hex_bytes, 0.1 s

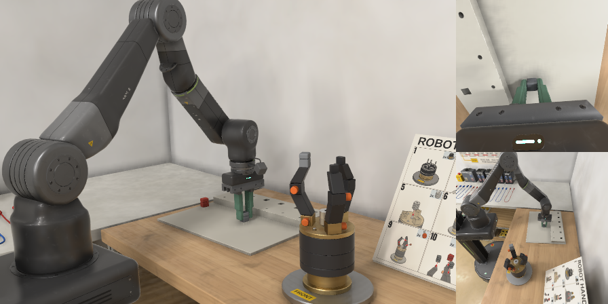R 26 438 1334, 0 100 0, -80 0 -59, 21. Base. Camera 466, -1 19 98, 100 4 0

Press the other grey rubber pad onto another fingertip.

8017FF7B9800800800FF6800800800
